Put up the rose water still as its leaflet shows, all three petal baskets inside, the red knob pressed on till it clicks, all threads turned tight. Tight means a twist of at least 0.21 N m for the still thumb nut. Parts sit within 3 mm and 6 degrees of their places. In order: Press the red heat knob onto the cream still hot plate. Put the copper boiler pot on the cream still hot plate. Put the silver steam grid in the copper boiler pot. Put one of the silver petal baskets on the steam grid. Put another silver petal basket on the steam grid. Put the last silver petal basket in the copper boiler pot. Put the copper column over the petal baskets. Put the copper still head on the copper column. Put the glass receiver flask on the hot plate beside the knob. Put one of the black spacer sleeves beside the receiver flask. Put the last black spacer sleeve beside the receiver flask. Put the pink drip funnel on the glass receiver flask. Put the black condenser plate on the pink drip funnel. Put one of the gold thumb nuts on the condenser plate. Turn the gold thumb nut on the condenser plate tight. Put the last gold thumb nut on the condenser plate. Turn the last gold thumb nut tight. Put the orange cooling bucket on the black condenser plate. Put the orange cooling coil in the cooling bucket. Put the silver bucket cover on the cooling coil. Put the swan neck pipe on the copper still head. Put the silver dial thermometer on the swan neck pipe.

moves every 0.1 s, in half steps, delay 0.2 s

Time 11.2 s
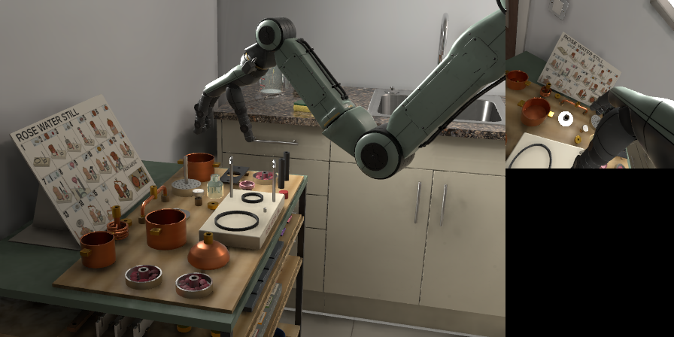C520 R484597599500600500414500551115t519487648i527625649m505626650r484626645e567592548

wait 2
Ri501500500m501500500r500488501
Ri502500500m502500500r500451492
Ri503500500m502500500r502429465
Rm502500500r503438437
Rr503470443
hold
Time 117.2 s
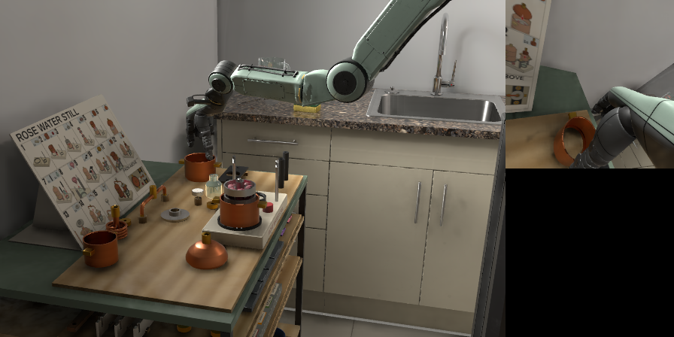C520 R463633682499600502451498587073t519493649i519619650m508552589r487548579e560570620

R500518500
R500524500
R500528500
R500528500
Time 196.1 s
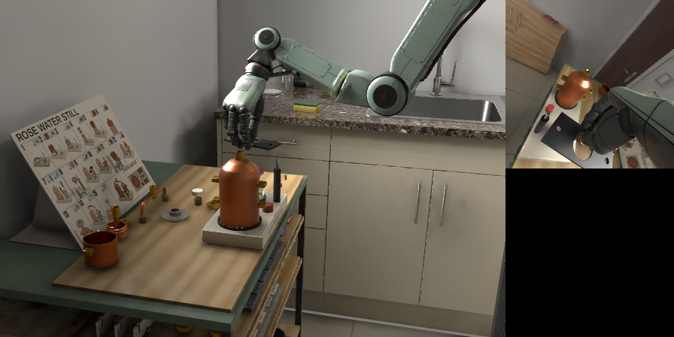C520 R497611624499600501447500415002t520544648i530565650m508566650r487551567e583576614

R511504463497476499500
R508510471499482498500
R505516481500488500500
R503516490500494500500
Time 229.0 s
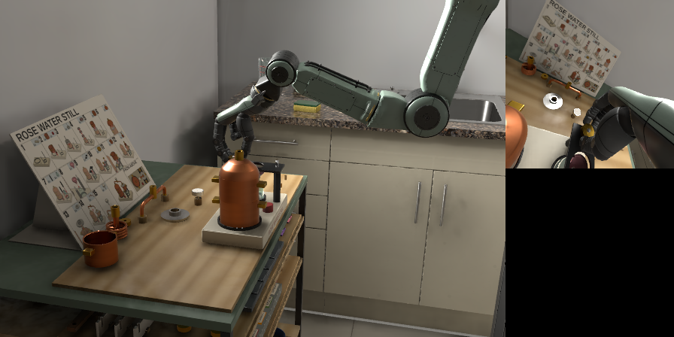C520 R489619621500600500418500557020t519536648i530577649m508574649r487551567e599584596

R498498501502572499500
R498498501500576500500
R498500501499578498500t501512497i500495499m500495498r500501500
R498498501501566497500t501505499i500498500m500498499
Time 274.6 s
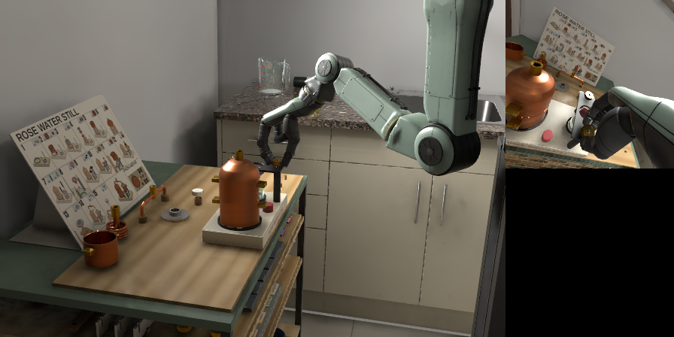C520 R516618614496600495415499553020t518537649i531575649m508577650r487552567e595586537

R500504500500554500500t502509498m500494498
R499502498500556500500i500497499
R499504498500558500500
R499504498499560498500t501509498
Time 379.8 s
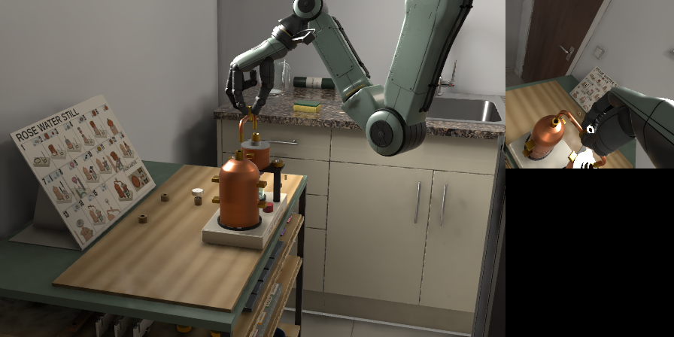C520 R498582601493600495400493495005t519543648i530567650m507569649r486551567e575585562

R501506497501504502500
R500506500502504504500
R500506500503504501500
R502506499503504501500
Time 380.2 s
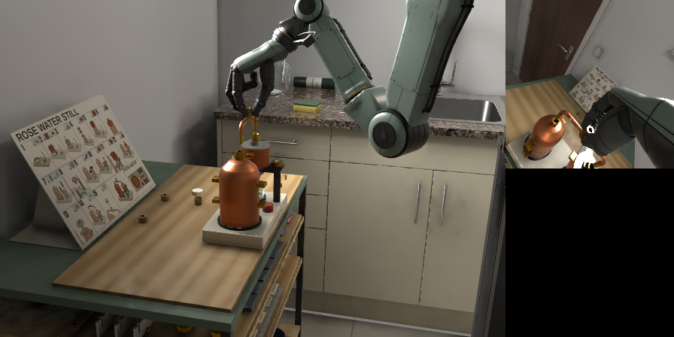C520 R498583600492600496400492497005t519543648i530567650m507569649r486551567e576585560

R501506497
R501506497501502502500
R500506500
R500506500
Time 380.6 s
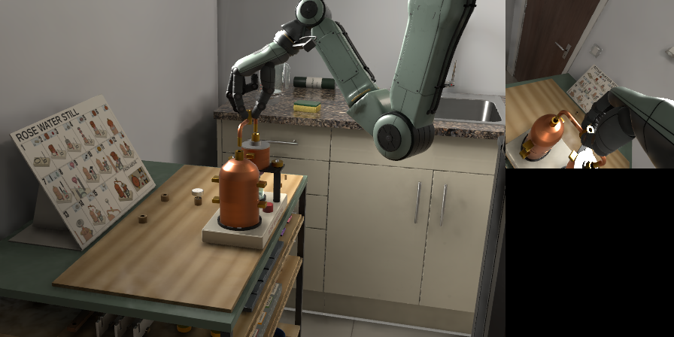C520 R499585600491600498400491499005t519543648i530567650m507569649r486551567e578586558

R500506500
R500506500
R501506502
R501504502
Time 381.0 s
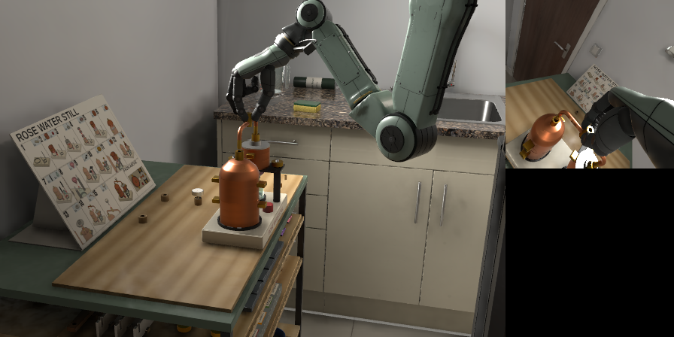C520 R499586600490600498400490500005t519543648i530567650m507569649r486551567e579586556

R501504502
R501504502
R500504500
R499506498502500499500
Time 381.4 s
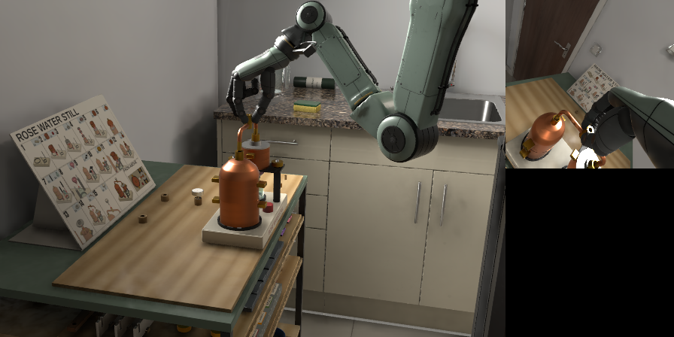C520 R499588600490600498400490500005t519543648i530567650m507569649r486551567e580586556

R499508498504500498500
R498510496504500498500
R500510496504500498500
R500510496504500500500
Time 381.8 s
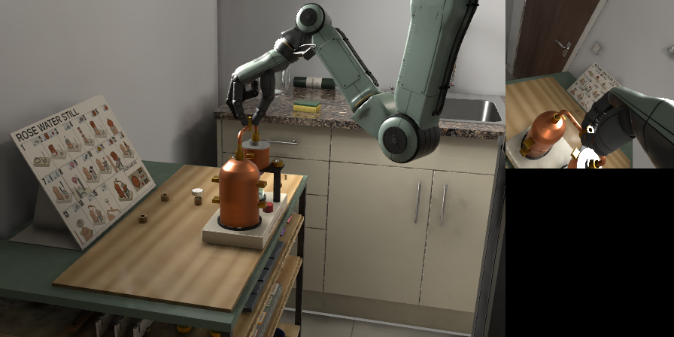C520 R499589600491600500400491500005t519543648i530567650m507569649r486551567e580586555

R498508496504500500500
R499506498
hold
R500500500
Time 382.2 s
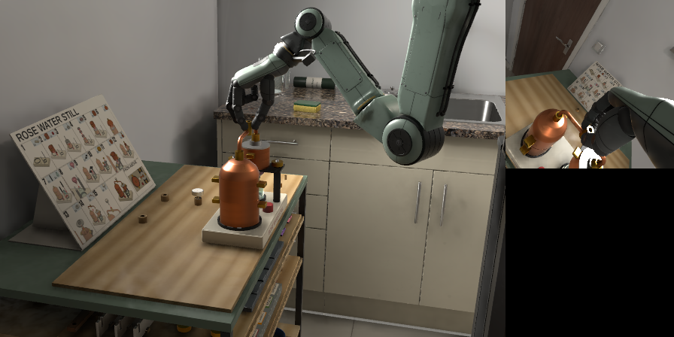C520 R498591600491600503400491499005t519543648i530567650m507569649r486551567e582586553

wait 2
R500500500t500509497i499495499m500495498
Rt499500500i500499500m500499500
Rt500499500i500501500m500501500
hold
Rt500500499i500501500m500501500
Rt500499500i500501500m500501500
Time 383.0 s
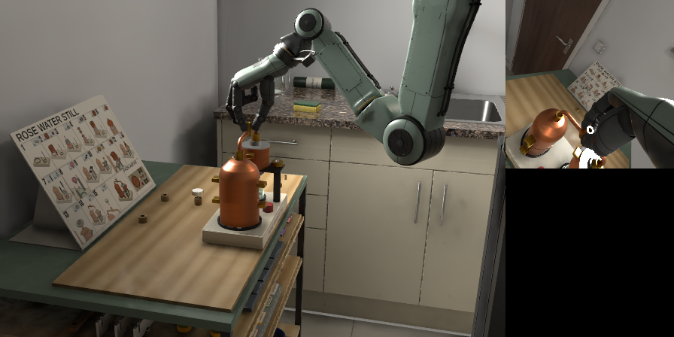C520 R498592600491600503400491499009t519541648i531568650m507570650r486551567e582586553

Rt500495500i500505500m500505500r500500501
Rt500492500i500511499m500509499r500498506
Rm501508500r500499506
Rt501497500i500506500m501504500r500499506
Ri500501501r500499506
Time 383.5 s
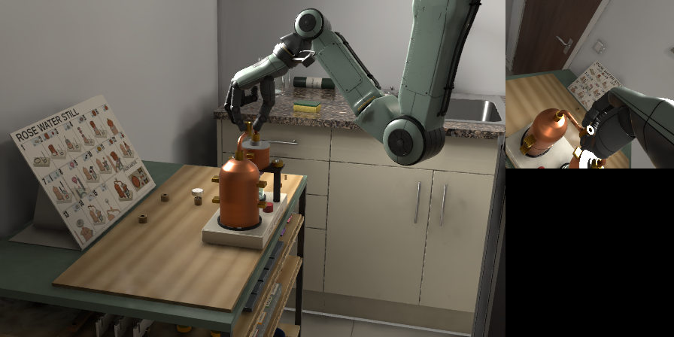C520 R498592600491600503400491499014t519538648i531571650m507573650r486551568e582586553

Rr500499506
Rm500499500
hold
hold
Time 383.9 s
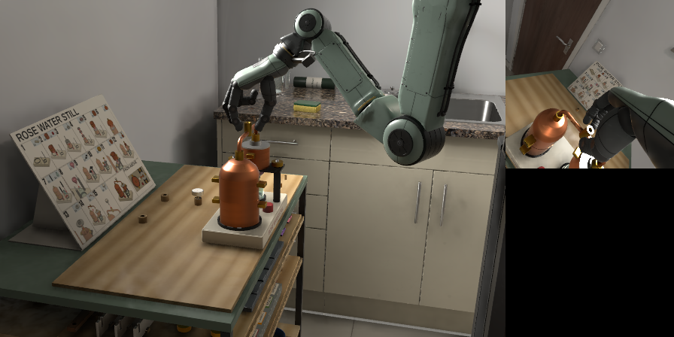C520 R498592600491600503400491499026t520533648i531579650m508579649r487549577e582586553

R500486500
R500470500t500498501i500503500m500503501
R495452504500498500500t500494501i500506500m500506501
R486444512499492498500t500491500i500509500m500510500
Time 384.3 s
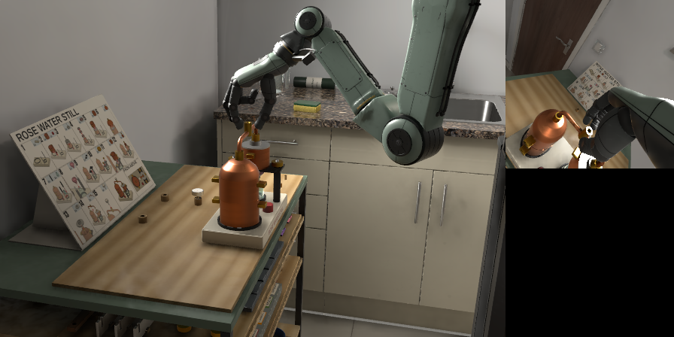C520 R498591600491600503400491499025t520534648i531578650m508578649r487549579e582586553

R467472531499480498500t500492500i500508500
R449510549499470498500
R440546554498466496500
R442566554499466498500
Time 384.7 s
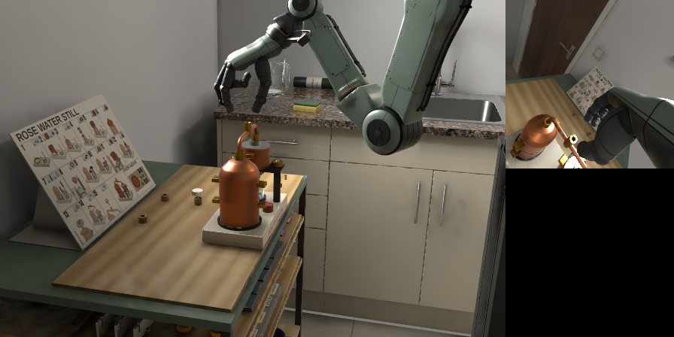C520 R493582604492600502401492489043t519525649i531588650m508588650r487549579e573584563

R448576547500468500500
R453578543500470500500
R457578539502474499500
R459578538502476499500
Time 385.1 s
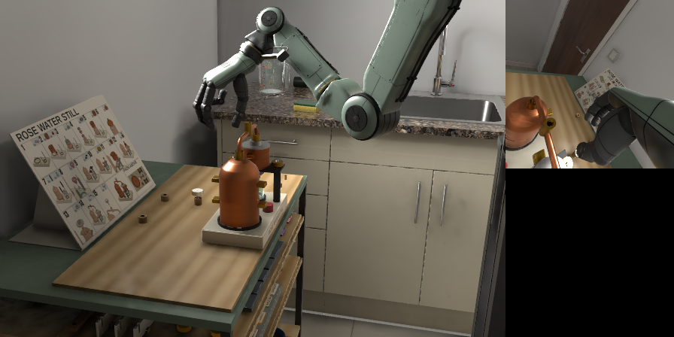C520 R481597615494600499407494464045t519524649i531589650m508588650r487549579e564580574

R462576533500478500500
R464574530501482502500
R470572527503484501500
R473568524502484499500
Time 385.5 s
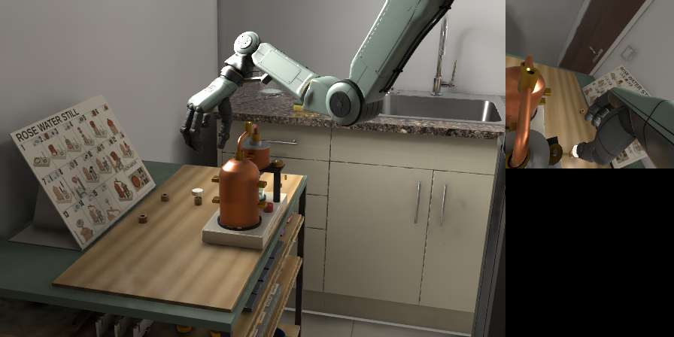C520 R473611622496600497414495449045t519524649i531589650m508588650r487549579e556574582

R476566521502486499500
R481562516503488501500
R486554512503492501500
R490540508503496501500
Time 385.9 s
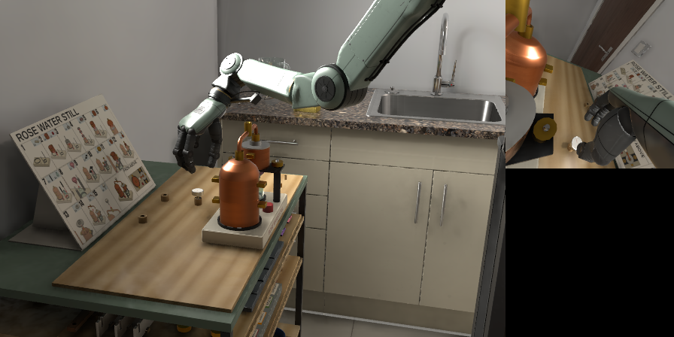C520 R467627628497600497421496439045t519524649i531589650m508588650r487549579e548567590

R497526503
R500516500500498500500
R500512500
R500508500
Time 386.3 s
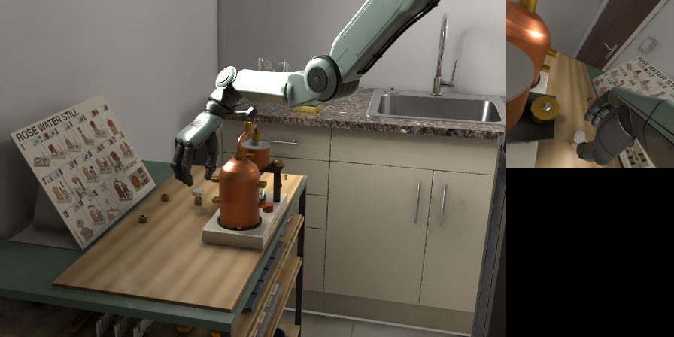C520 R465636630497600498424496436045t519524649i531589650m508588650r487549579e545563593

R500506500
hold
hold
R500510500
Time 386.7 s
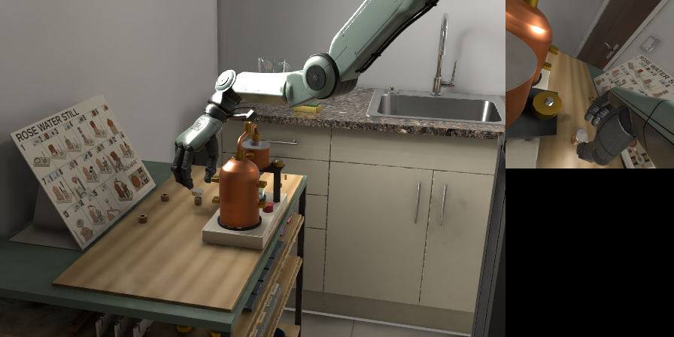C520 R465638630497600497424496435045t519524649i531589650m508588650r487549579e544562594

R500520500
R500526500
R500528500
R500522500
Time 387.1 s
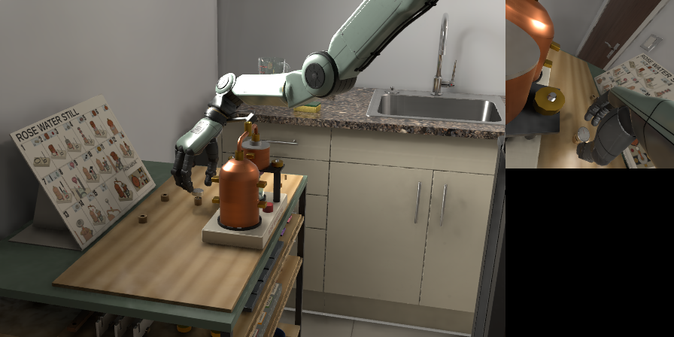C520 R465641630497600497424496435045t519524649i531589650m508588650r487549579e543561595

R498514501
R500506500
hold
Rt500504500i500497500m500499500
